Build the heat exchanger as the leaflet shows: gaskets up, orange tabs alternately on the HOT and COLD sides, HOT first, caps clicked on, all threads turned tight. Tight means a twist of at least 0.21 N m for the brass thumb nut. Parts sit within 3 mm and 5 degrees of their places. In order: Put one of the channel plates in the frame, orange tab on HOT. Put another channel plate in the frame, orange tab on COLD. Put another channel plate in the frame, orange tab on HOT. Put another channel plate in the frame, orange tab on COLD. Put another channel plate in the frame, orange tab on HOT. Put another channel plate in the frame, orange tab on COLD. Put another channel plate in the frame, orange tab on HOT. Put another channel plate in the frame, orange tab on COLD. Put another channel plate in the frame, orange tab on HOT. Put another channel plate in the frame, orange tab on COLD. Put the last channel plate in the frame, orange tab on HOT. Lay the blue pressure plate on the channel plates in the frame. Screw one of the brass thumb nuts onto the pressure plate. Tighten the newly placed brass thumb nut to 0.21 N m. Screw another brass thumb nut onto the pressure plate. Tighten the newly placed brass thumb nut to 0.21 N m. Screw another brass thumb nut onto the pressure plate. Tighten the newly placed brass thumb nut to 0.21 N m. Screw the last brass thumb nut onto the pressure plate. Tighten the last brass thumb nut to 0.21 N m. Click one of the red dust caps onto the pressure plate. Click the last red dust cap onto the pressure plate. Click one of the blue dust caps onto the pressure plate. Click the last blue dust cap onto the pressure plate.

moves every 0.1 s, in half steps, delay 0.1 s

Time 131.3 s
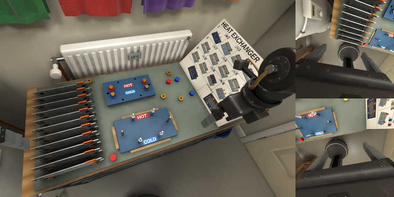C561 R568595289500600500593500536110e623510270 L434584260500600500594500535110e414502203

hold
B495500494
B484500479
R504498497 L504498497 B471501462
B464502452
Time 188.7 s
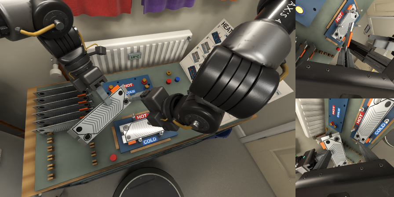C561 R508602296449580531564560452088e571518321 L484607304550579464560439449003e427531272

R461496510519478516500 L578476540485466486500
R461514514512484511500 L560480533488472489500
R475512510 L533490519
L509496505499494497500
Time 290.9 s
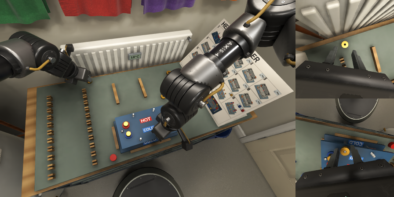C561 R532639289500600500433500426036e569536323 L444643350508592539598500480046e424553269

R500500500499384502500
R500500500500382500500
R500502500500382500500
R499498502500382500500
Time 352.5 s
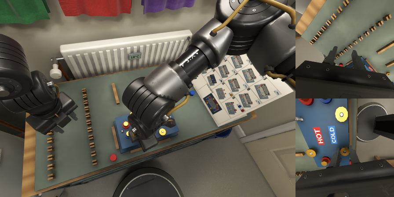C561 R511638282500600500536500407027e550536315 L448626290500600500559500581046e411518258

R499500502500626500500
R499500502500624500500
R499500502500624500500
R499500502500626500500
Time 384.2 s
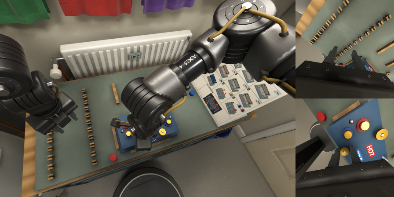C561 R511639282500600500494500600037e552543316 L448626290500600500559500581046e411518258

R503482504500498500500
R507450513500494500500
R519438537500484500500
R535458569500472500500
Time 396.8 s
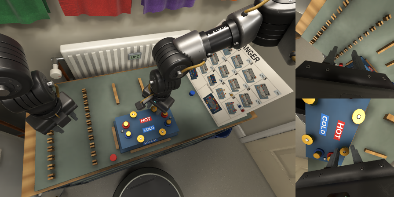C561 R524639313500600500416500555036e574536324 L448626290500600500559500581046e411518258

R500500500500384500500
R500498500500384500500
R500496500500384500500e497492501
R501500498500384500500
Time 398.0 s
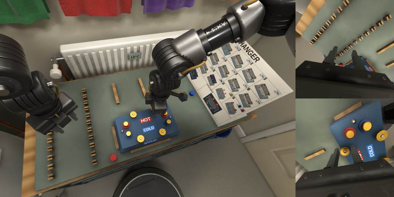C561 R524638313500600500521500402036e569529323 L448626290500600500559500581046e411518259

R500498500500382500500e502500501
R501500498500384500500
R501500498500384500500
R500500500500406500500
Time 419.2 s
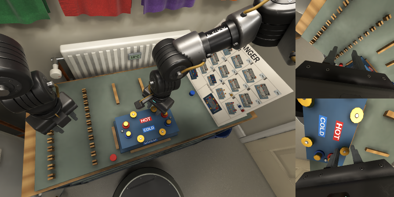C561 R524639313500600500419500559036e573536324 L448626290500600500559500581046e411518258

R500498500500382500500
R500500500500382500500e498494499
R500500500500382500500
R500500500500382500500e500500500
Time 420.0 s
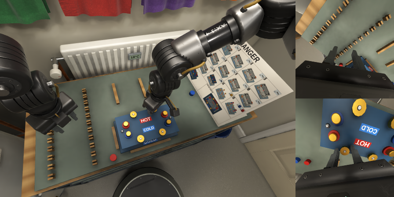C561 R524639313500600500440500420036e570531323 L448626290500600500559500581046e411518258

hold
hold
R500498500500500500464
hold
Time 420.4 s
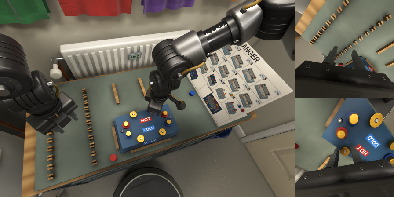C561 R524639313500600500470500405036e571532323 L448626290500600500559500581046e411518258

hold
hold
R502500501500508500500
R502500501500544500500
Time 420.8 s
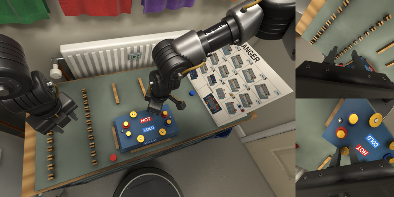C561 R524639313500600500470500405025e571531323 L448626290500600500559500581046e411518258

R502500501500586500500
R500500500500612500500
R500500500500618500500
R500500500500618500500
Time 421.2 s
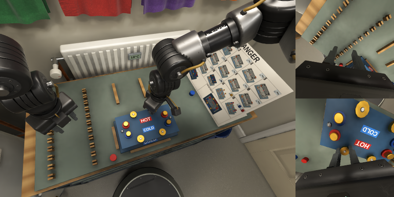C561 R524639313500600500431500428025e573535324 L447626290500600500559500581046e411518258

R500500500500620500500e514522503
R500500500500618500500
R500500500500618500500
R500500500500618500500
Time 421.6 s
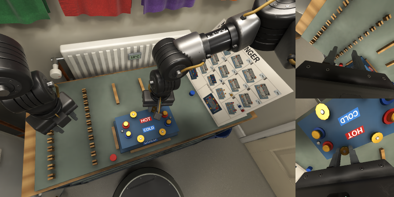C561 R524639313500600500400500499025e575540325 L448626290500600500559500581046e411518258

R500500500500618500500e509524500
R500500500500618500500
R498500499500618500500e503514499
R498500499500620500500e500500500
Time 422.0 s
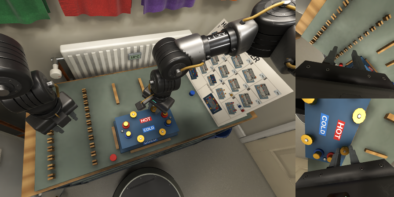C561 R524639313500600500429500570025e578545325 L448626290500600500559500581046e411518258

R498500499500618500500
R497500501500618500500e496494500
R497500501500618500500e496494500
R497500501500618500500
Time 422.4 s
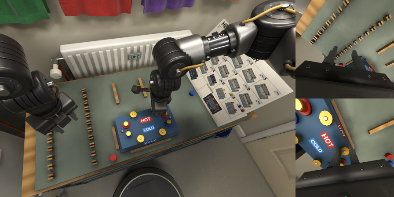C561 R524639313500600500500500600025e578545325 L448626290500600500559500581046e411518258

R499500502500612500500
R499500502500576500500
R502500501500538500500
hold
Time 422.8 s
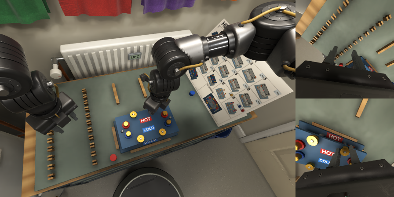C561 R524639313500600500563500578028e578547325 L447626290500600500559500581046e411518258

hold
hold
R500500500500502500510
R500500500500500500509
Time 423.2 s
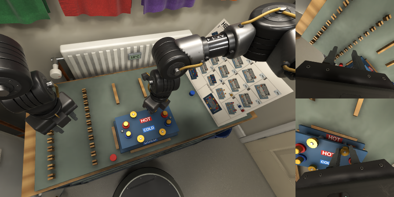C561 R524639313500600500566500575027e578547325 L447626290500600500559500581046e411518258

hold
R501500498
R503482504e501474503 L510504494500492500500
R506450510500498500500e504436506 L529512483500476500500e501524507
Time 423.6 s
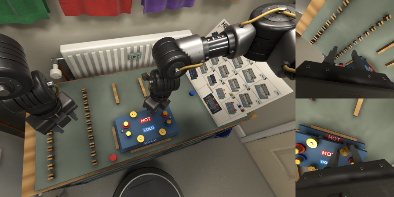C561 R524639313500600500566500575036e578547325 L448626290500600500559500581046e411518258

R516438535500492500500e517426506 L544518475500464500500e500538509
R532454565500484500500e538444510 L550522472500458500500
R543482591498478499510 L550520472500458500500
R550504604500476500500 L550522472500458500500
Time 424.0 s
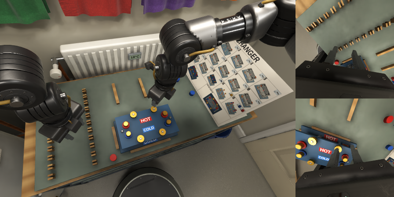C561 R528630322500600500561500580036e582536326 L455629285500600500539500592046e411524260

R550520604500474500500 L550522472500458500500
R547530602500474500500 L549522469500458500500
R544536599500474500500 L549520469500458500500
R547538598502476501500 L549522469500458500500
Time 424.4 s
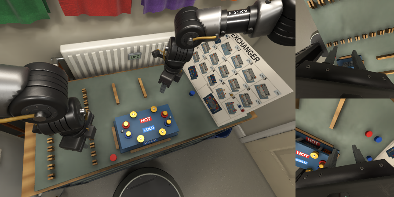C561 R537634341500600499546500589046e589536327 L465633279500600500511500599046e416529264

R547538598502476501500 L550522472500458500500
R547540598502476501500 L550520472500458500500
R536532579502480501500 L550520472500458500500
R519516543503488499500 L548520471500458500500
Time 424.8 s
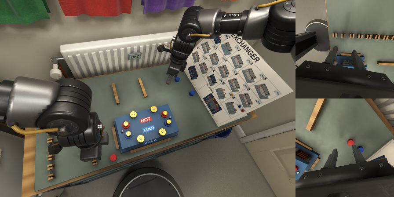C561 R547642360500600499531501595046e589541327 L475638273500600500483500599046e422535269

L549522469500458500500e545526527
L549522469500458500500e549524527
R501498498500500500500 L539518475500466500500e539522520
L522508487
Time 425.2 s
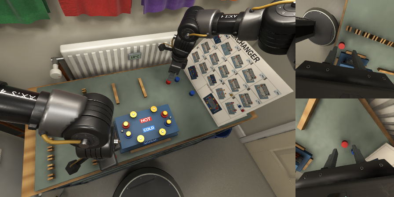C561 R548642363500600500528500596046e587542326 L484642267500600500457500590046e431540274

L506500496500494500500
hold
hold
hold
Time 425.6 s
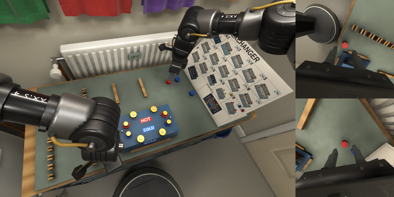C561 R548642364500600500528500596046e587543326 L486642267500600500452500588046e434542276

L500500500
R500516500
R501544498
R499562497e481538493
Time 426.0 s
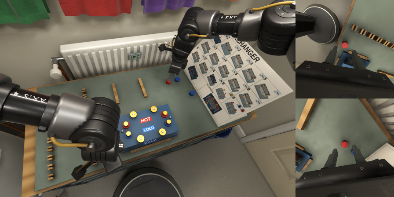C561 R548644363500600500528500596046e587543326 L486642267500600500452500588046e434542276

R498558499
R500542500
R502530501
R500518500
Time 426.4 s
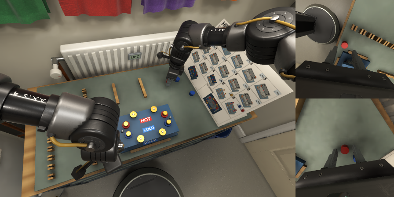C561 R548655363500600500528500596046e583550325 L486642267500600500452500588046e434542276

hold
hold
R500500500
R500500500500500500460
R500500500500500500460
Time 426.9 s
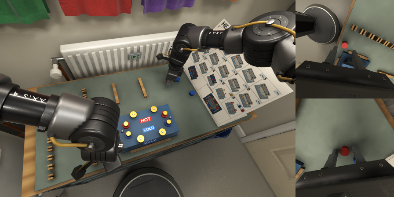C561 R548656363500600500528500596046e583552325 L486642267500600500452500588046e434542276

R500500500500500500460
R500500500500500500460
hold
hold
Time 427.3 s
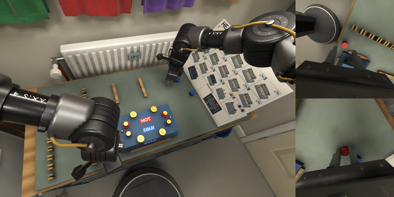C561 R548656363500600500528500596025e583552325 L486642267500600500452500588046e434542276

R499478493500502500500
R497442483500506500500
R492410467500514500500
R490400445500520500500
R484406425500526500500e545432509
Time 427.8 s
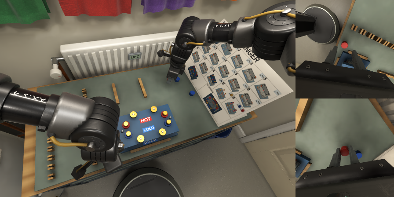C561 R547647361500600500532500595025e588545326 L486643267500600500452500588046e434542276

R482416412498530499500
R477436399498530499500
R476462387498530499500
R476484380498530499500
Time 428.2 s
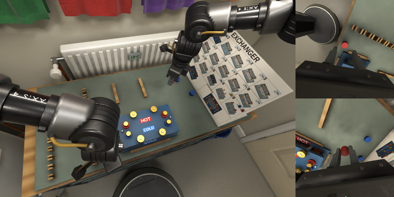C561 R544631345500600501549499587025e595534327 L486642266500600500452500588046e434542276

R475498377497530501500e485508499 Le500500500
R473504376497528501500
R473504376498528499500
R479504400498522499500
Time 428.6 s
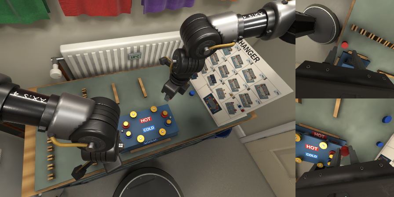C561 R539629322500600501565500576025e594535327 L486642267500600500452500588046e434542276

R489502447
hold
R502500501500502500500
R502500501
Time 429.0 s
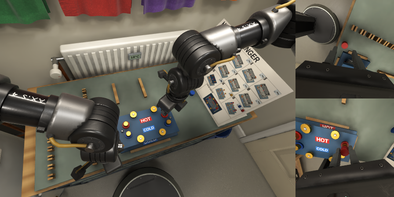C561 R536630309500600500572500569025e588538327 L486642266500600500452500588046e434542276

hold
hold
hold
hold
